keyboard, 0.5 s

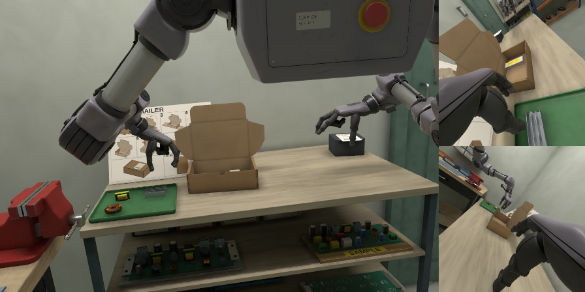R 368 269 1047, -41 91 6, -90 -41 14, 96, tips 15 -12 123, 26 106 124, 5 106 126, -11 40 66, -27 38 60. L -213 315 1021, -2 100 1, -89 -2 -45, 61, tips 15 -8 125, 24 -85 126, 5 -85 125, -11 -40 66, -27 -38 59. Base. Camera 1268, -2 25 97, 100 8 0

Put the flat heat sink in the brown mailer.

L> a9 f25 s8 i2 q44 j3 x1
